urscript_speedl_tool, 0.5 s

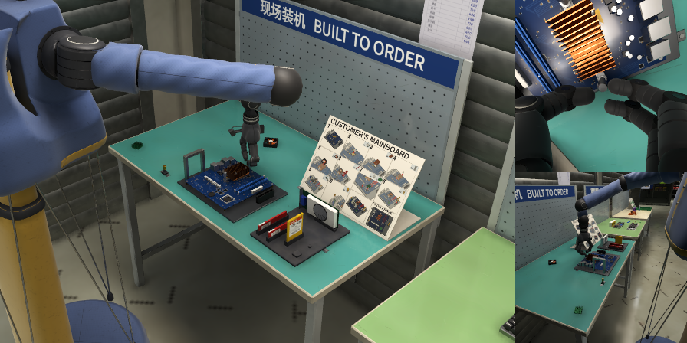R -20 1252 2010, -1 100 1, -24 -1 97, 14, tips 0 -20 159, 15 18 161, -15 16 159. Base. Camera 1309, 0 54 84, 100 -1 0

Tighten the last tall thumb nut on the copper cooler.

speedl(in_tool([0.007, 0.013, 0.001, -0.01, 0.00, -1.85]), a=5)
rq_move(231)
set_thumb([0.000, 0.000, 0.000])
set_index([0.000, 0.000, 0.000])
set_middle([0.000, 0.000, 0.000])
set_base([0.000, 0.000, 0.000])
